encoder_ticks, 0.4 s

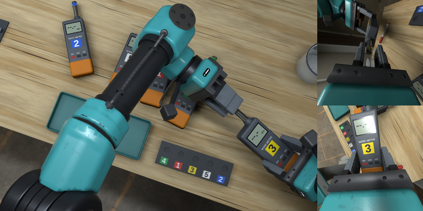R joints 3 23 109 40 33 -96, 579 -226 148, 37 61 -70, 85 -53 -1, 55. L joints -17 61 54 54 91 168, 664 -112 177, -50 -83 -26, 3 28 -96, 27. Camera 491 11 920, 21 2 -98, 11 -99 0
2081,2304,3286,2507,2422,951,55,1854,2747,2659,2657,3087,3959,27

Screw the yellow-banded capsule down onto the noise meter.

2081,2304,3286,2508,2423,949,45,1853,2748,2656,2659,3090,3961,8
